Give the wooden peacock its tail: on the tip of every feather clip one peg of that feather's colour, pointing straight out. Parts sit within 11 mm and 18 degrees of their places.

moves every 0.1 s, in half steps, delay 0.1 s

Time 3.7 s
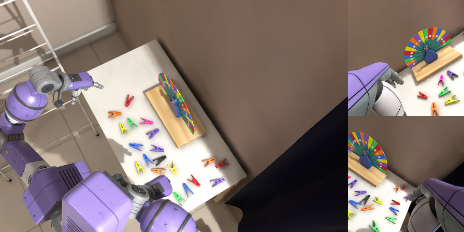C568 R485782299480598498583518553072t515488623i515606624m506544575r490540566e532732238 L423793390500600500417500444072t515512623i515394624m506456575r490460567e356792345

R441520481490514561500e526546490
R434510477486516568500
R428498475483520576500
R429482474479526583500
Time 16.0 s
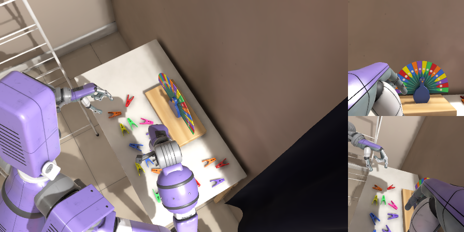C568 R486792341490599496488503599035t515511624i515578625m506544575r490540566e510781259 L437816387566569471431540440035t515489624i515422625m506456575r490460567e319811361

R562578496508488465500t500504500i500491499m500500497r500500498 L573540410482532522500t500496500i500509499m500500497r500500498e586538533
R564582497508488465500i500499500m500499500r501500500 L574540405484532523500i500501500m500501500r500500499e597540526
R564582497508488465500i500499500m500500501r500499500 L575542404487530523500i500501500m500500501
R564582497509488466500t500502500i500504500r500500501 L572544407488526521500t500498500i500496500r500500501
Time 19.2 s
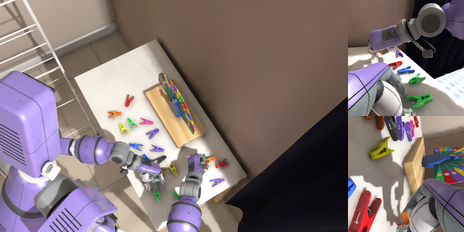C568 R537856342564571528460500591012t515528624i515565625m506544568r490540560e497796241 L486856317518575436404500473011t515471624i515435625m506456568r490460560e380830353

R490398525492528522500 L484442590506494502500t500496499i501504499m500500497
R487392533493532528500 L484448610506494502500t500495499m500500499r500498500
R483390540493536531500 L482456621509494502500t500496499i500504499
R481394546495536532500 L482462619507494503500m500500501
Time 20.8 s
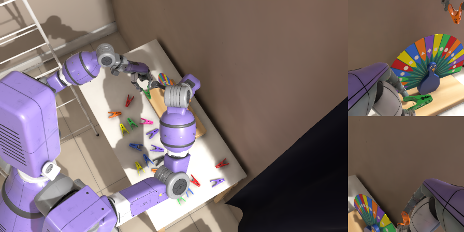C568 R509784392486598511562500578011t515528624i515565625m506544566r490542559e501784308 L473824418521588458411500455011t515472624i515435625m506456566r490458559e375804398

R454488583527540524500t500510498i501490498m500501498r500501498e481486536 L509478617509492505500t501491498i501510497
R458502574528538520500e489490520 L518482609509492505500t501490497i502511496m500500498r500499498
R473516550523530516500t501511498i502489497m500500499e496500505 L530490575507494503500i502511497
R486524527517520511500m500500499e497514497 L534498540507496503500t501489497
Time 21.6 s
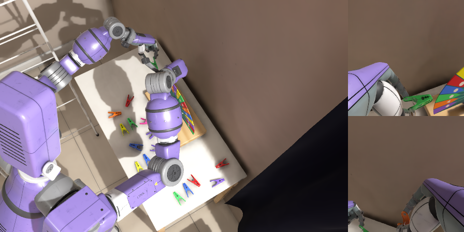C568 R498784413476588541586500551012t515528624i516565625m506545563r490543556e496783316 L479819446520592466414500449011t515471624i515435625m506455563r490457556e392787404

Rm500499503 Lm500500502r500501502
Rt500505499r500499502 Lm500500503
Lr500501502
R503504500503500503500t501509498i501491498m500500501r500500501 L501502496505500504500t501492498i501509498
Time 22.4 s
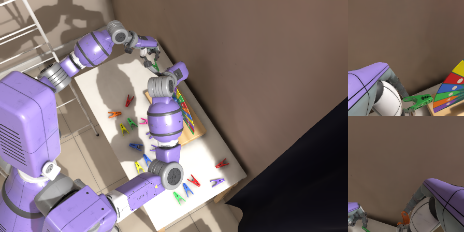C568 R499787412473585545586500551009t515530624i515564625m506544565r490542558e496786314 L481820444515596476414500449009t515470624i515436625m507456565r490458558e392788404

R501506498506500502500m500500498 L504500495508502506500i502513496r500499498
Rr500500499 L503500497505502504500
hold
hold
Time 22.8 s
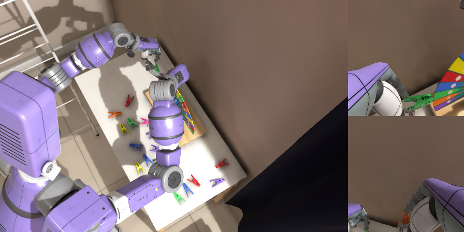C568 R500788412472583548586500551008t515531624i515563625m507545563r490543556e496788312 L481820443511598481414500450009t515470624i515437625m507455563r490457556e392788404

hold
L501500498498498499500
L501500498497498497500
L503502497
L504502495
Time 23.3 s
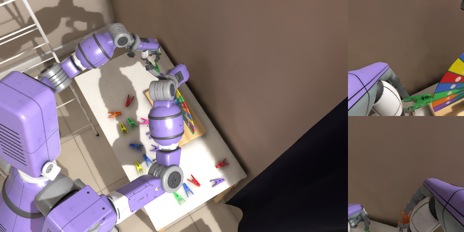C568 R500788412472583548586500551008t515531624i515563625m507545563r490543556e496788312 L481820443512597480414500449009t515470624i515437625m507455563r490457556e392788404

L505502491
L505502491
hold
hold
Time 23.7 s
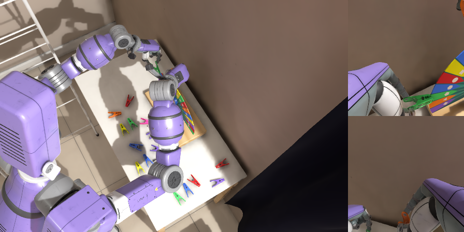C568 R500788412472583548586500551008t515531624i515563625m507545563r490543556e496788312 L482821441512597480414500449009t515470624i515437625m507455563r490457556e392789403

hold
R501512498503500503500 L506504489
R503522497506500505500 L512508479
R503526493
R503524493 L504502495
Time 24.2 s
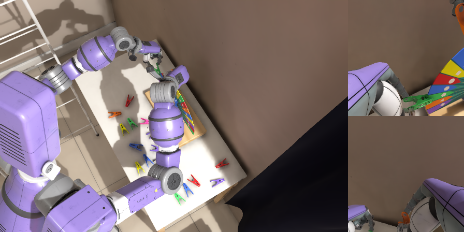C568 R500790412470582550586501551008t515531624i515563625m507545563r490543556e496791311 L483821439512597480414500449009t515470624i515437625m507455563r490457556e393790403

R503514497 L500500500
hold
R500500500
hold
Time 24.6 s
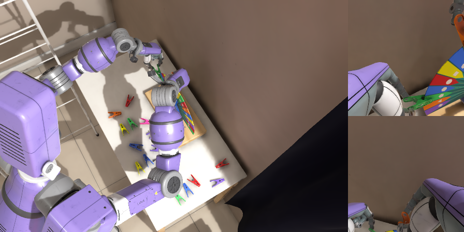C568 R500793411470581550586500551008t515531624i515563625m507545563r490543556e495793309 L484822439512597480414500449009t515470624i515437625m507455563r490457556e393790402

Rt501510497i502489497 Lt501490498i502510497m500500499
Rt500503499i500496499 L499500502t500497499i500503499m500500499
R500498500t500499500i500501500 Lt500501500i500499500m500500501
Ri500501500 Li500499500m500500501
Rt500499500i500501500 Lt500501500i500499500
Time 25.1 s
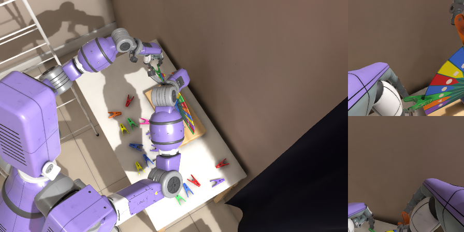C568 R500793411470581550586501551011t515529624i515565625m507545563r490543556e495793309 L484822439512597480414500449012t515472624i515435625m507455563r490457556e393790402

Rt500498500i500502500 Lt500502500i500498500
R499496502t500494500i500505500m500500502r500499501 L497498503t500506500i500495500m500501501r500501502
R498482506t500490500i500510500m500499506r500499505 L494496511i500495500m500502504r500501505
R501468508498498499500i500508500r500499505 L486494517i500496500m500500506r500501505
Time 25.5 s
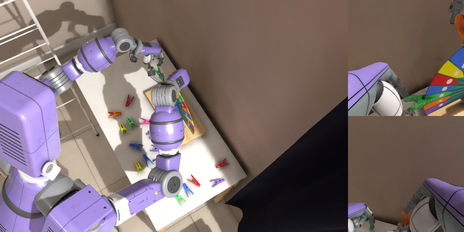C568 R500793411470581550586500551015t515526624i515568625m506545563r490543556e495792309 L484822439512597480414500449016t515474624i515432625m507455564r490457556e393790403

R518462497492484494500m500500506r500499505 L465492515503500503500m500500506r500501505e470496512
R538466479484466487500m500500506r500499505 L447492506508500506500m500500506r500501505e446504513
R554488449478454482500r500499504 L437502486515498510500r500501504
R559518424476446478500r500499503 L435512466524498514500r500501503
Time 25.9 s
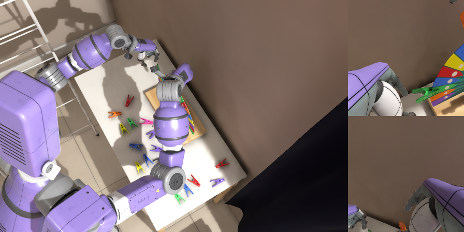C568 R504786410468585541579500561027t515518624i515576625m506544571r490541563e499785310 L477820442510598483414500449021t515478624i515428625m507456571r490459563e386790405

R559540411479446475500 L447522445529498518500m500500502
R561556405483448473500 L458530431532498521500
R559564411486450473500 L472534423531496522500
R562570414488452473500 L480536420529496521500t500501500
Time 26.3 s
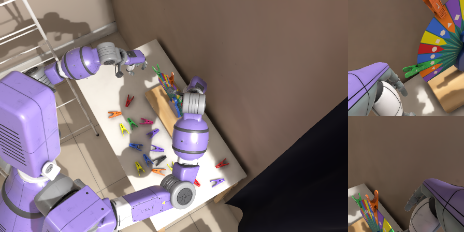C568 R517793391474595516550500587027t515518624i515576625m506544574r490540566e506783297 L464824432498600504415501447021t515478624i515428625m507457574r490460566e373796404

R561572418490454474500m500500501 L491536418528498520500
R562578419491454473500 L495538417528498520500
R564580423496456473500 L501536416526498518500
R566586425498456473500 L504536416525498517500
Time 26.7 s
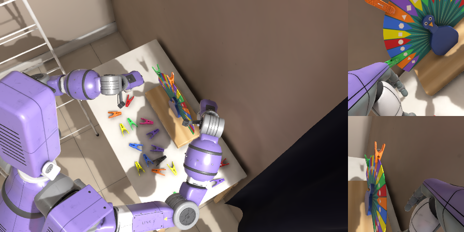C568 R530809373490600502517500598027t515518624i515576625m506544574r490540566e509786282 L461832415484596525417500445021t515479624i515428625m507456574r490460566e375802399

R565588429498458473500 L505538417525498517500
R564588433500458474500 L507540418523496516500e553522463
R564592439504458475500 L508542419522496518500
R563594443507460475500 L511542422522498518500
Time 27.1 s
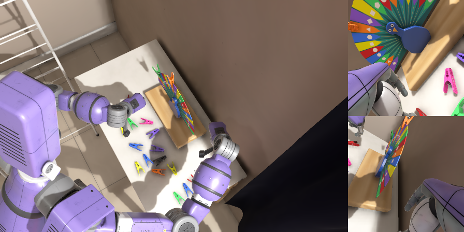C568 R545828357509600501486500599027t515518624i515576625m506544575r490540566e508790272 L461840398472587541418500443022t515479624i515428625m507456574r490460566e385808392

R554588451506464477500 L511546429522498518500
R547582461506468479500 L509548438522498515500
R533568475505474484500 L504544457517498511500
R517548485503484490500 L499534479509500508500
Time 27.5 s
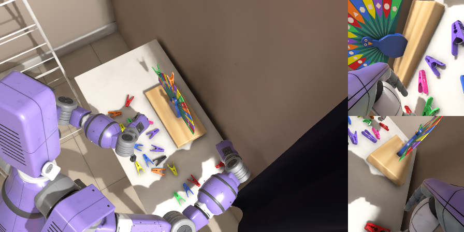C568 R558847347523597511460499592027t515518624i515576625m506544575r490540566e506793272 L463849383461575554419500441022t515479624i515428625m507456574r490460566e397813380

R507524495502492494500 L499518494
L500506500500500500500
hold
R500500500
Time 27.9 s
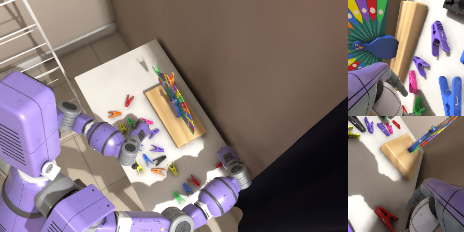C568 R560853345527595515453499588027t515518624i515576625m506544575r490540566e505795274 L463854380459571557419500441022t515479624i515428625m507456574r490460566e398814377

R501504498 L500502500t500498500i500502500
R501518498 L497510503
R503532500498498499500 L495520506t501494499i501506499m500500498r500500499
R503538500 L494526508t500498500i500502500m499500500r500500501
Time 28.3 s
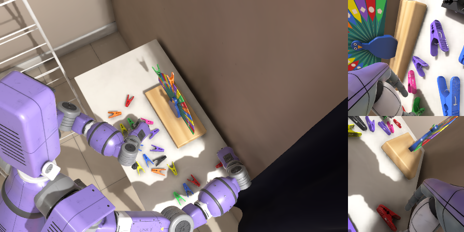C568 R560856345527595515453500588027t515518624i515576625m506544575r490540566e505795275 L463855381459571557419500441019t515477624i515430625m507456574r490460566e398815377

R501530498 L495528509t500498500i500503500r499500500
R500516500 L494526508t499501501i499499501m500500501r500500501
R500506500 L495522506t500499500i500502500
L497512503t500500501i500499500
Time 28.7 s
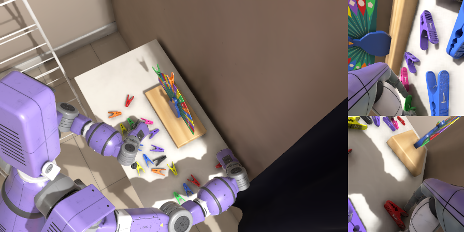C568 R561861345527595515452500588027t515518624i515576625m506544575r490540566e504796279 L461861382458571557419500441016t515475624i515432626m506457574r490460566e396816376

hold
Ri500501500 L499504502
Li499499500
Rt500503500i500498500 Lt501496500i500502500
Rt500505500i500496500 Lt501494499i500504500
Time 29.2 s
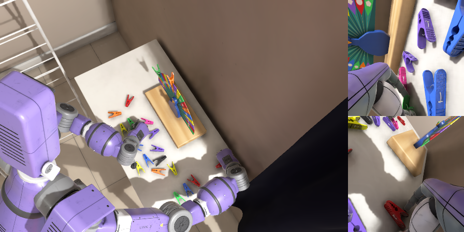C568 R561861344527595515452500588027t515518624i515576625m506544575r490540566e504796279 L461861383459571557419500441015t514475625i515432625m506457574r490460566e395816376

R500502500 L499502502t501493499
Ri500496500 Lt501494500i500505500
Rt500503500i500496500 Lt501495499i501506499
Rt500503500i500496500 Lt502483494i503519494m500500497r500500497
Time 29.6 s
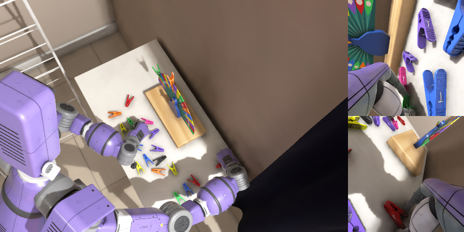C568 R561861345527595515452500588022t514522624i515573625m507544575r490540566e504796279 L461861383459571557419500441011t514470625i515433626m506457574r490460566e395816376

Rt501503500i501495500 Lt504471488i505530487
Rt501504500 L500502500t504469486i506532485m500500497r500500497
Ri500495500 Lt504472488i505530486m500500497r500500497
Rt500503500i500495500 Lt505477490i502526488m500500497r500500497
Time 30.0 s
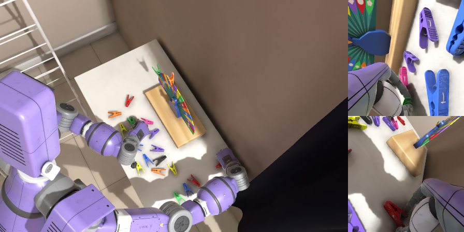C568 R561861345527595515452500588017t515526624i515570625m507544575r490540566e504796279 L461861383459571557419501441000t513462622i518441624m507456571r490460563e395816376

Rt500503500i500495500 Li504525488m500500497r500500497
Rt500504500i501494500 Lt506478490i504522490m500500497r500500497
Ri501494500 Lt506475488i505524488m500500497
Rt500499500 Lm500500497r500499497
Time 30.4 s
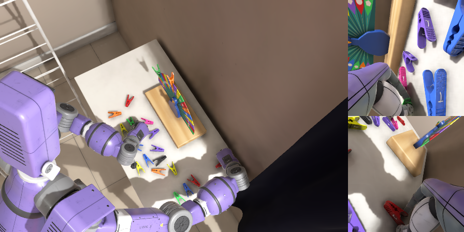C568 R561861345527595515452500588012t515529624i515567626m507544575r490540566e504796279 L461861383459571557419500441000t514463622i517441624m507456567r490460559e395816376

Rt501511497i502486496m500500498r500500499 Lt505473488i504527487m500500497
Rt502524491i504475490m500500497r500500497 Lt504480492i503520492
Rt504534486i506468485m500500497 Lt505479492i504521492m500499498r500499499
Rm500500497r500500497 Lt505475489i505523489
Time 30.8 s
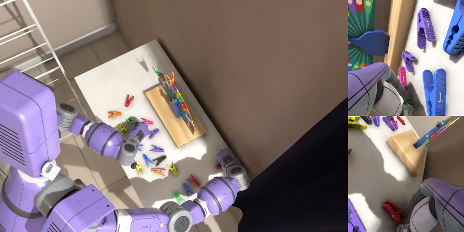C568 R561861345527595515452500588004t515533623i516561624m507544572r490540564e504796279 L461862383459571557419500441000t514463623i516442624m507456564r490459557e395816376

Rt502519493i503482493m500500497r500500497 Lt505472487i505526487r499499499
Rt501510497i502489497m500500497
Rt500508498i501492498m500500497r500500497 L500500500r500499500
Rt501509497m500500497r500501497 L500490500e505494509
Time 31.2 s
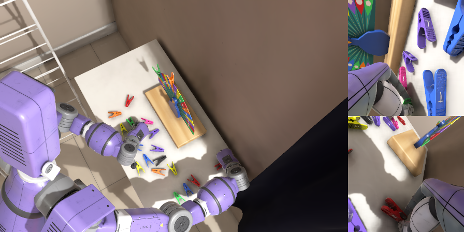C568 R561861344527595514452500588002t516535623i516559624m507544569r490540560e504796279 L461861383459571557419500441000t515463623i516442624m507455563r489457556e395816376

Rt502515495i502487495m500500497 L500474500
Rt503520492i503483493m500500497r500501498 L506452502495500496500t505479491i503520491
R500500500t503523491i504480492m500500497r500501498 L512436502489500494500t504487496i501512496m500499499r500499499
R500486500t503525490i504477490m500501498 L520424501482500488500t504489497i500510497r500500499
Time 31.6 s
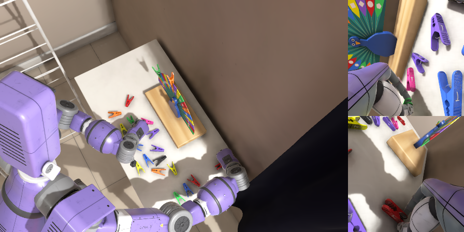C568 R561861345527595515452500588003t516534623i516560624m507544565r490541557e504796279 L462854383460573555419500441000t515463623i519442624m507455563r490457556e396815379

R500468500500502500500t501515495i502485494m500501498r500501499 L528416500477502484500t503488496i499512496
R497456500500514500500t501507498i499490496r500501499e505494455 L533418501475502483500t503482493i502517493e512476520
R492454504501526498500r500501499e503496438 L537420502474502482500t502478491i503521491m500500501e516476518
R485460506501534498500t503511496i501488495 L540422501474502482500t502480492i503519492e518478512
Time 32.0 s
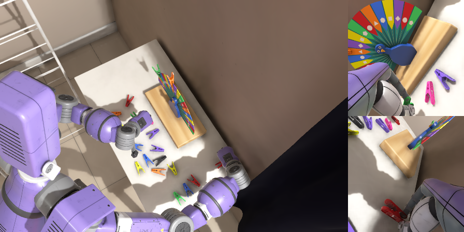C568 R560854345529595512459501591004t515534623i517561625m507545563r490543556e505795273 L469837382470586542418500442003t517465624i516440625m507454562r490457555e397811383

R480464509503540497500t503513496i501488496 L540424501474502482500t501488496i502511496e521480509
R480468509501542496500t502515495i501487495 L542424503472502480500e524476509
R477472510500542497500t502518494i502483494 L544424502472502480500e524460524
R478472511501542498500t502521492i504480492 L543424504472504480500e523442539
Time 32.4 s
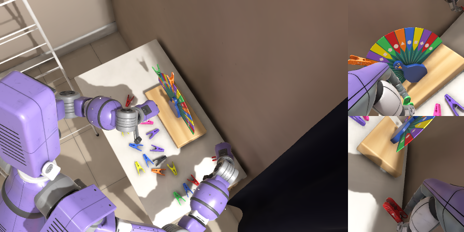C568 R556846346534594503486501599006t517533624i515562625m507545563r490543555e504795262 L478821382484596523417500444004t516466624i516438625m507454563r490457555e402806385

R476474511503542497500t502523491i504477491 L545426505471504482500e518434545
R474472513501546496500t502525489i505475489 L545428505471502482500t501483494i503517494r500500501e513430544
R472472513498552496500t502525488i505474487 L547430505471502482500t501480492i503520492e510432539
R469470516498556496500 L548432508469502481500t502477491i504523491e511452522
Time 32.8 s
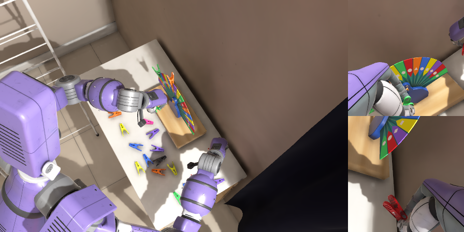C568 R551840348536593492519501598000t517537622i516558624m507545562r490543555e503796259 L488805382498600503416500446004t516466624i516439625m507454563r490457555e407792394

R466468517499560494500t502526488i506473487 L551432510468502479500t503475489i505525489e512460514
R466468517499562494500 L554436510468502479500t503473488i505526487e512464510
R465472518497560495500 L557442515468502479500t503477490i503523489e514472501
R461476520495558496500 L561454520468504479500t504474488i505525488
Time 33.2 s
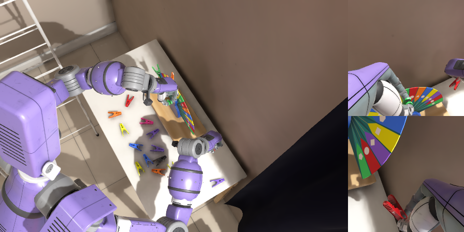C568 R544834351532592477560499580000t517538622i516559624m507545562r490543555e500802268 L500790383512597479415499447000t515463623i516442624m507454563r490457556e410782398

R459480519494554498500 L560466525468502479500t504472487i505526487
R462488516496542499500 L547488525477502484500
R467494512496528499500 L532504521488500490500
R479498507497516500500 L517508511t504476489i504524488
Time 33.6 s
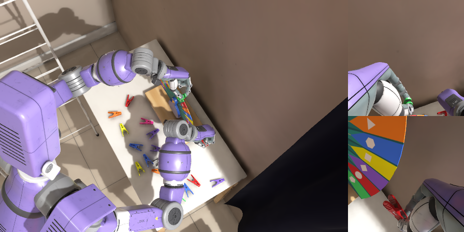C568 R535830354523591465584500555000t518538622i516559624m507545562r490543555e496805284 L512784387523589460414499449000t515463623i517442624m507454563r490457556e414779396

Lt502483493i502517493m500500499r500500499
Lt502490496i501510496
L500500500
hold
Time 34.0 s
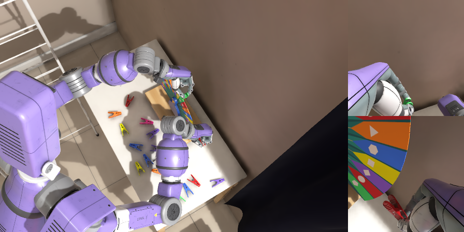C568 R533830354521590463586500551000t518538622i516559624m507545562r490543555e495805288 L513785388524588459414500449003t515465623i516440624m507454562r490457555e415779395

Lt502487496i502513496m500500501
hold
R497500503498500499500t501525488i506472486 L499504502
R491504508497500497500 L499514504498500499500
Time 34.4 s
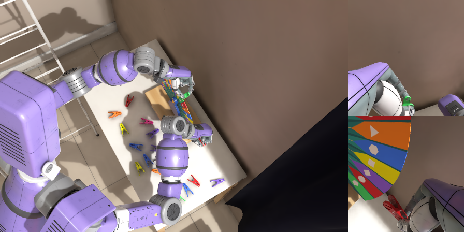C568 R533830354522590463586500551000t517538622i516559624m507545562r490543555e495805288 L513785388524588459414500449006t516467624i515438625m507454563r490457555e415779395

R488506508497500497500 L498522509497502497500
R492504507 L498526509
R494502508498500499500 L497526507
R492502514 L495526506
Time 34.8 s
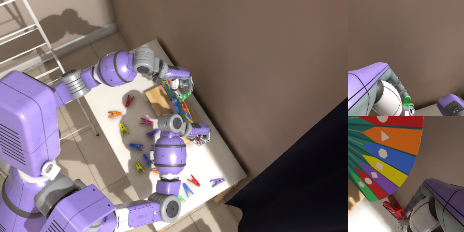C568 R531830356523589461586500551000t517538622i516559624m507545562r490543555e494805289 L513789390525587458414500450006t516467624i515438625m507454563r490457555e413782395

R488502521 L495522506
R487502523 L497512503
R489502520 Lt500486496i502515495r500500501
hold
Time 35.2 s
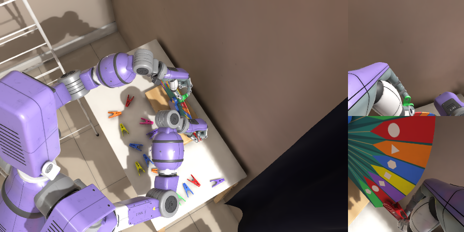C568 R529831360523589460586500551000t517538622i516559624m507545562r490543555e493805293 L512793391525587458414500450006t516467624i515438625m507454563r490457555e411784395

R499502502
hold
hold
hold
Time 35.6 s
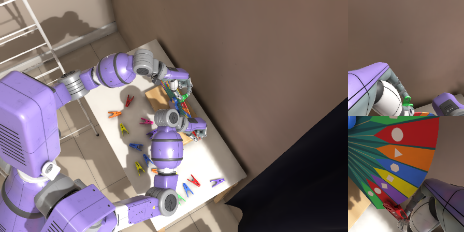C568 R529831361523589461586500551000t517538622i516559624m507545562r490543555e492805294 L512793391525587458414500450006t515467624i515438625m507454563r490457556e411784395

hold
hold
R501500498t500519492i504478491 Lt501489497i502511497
Rt500507498i501492498 L500498500t500496499i500504499
Rt500499500i500501500 Lt500501500i500499500
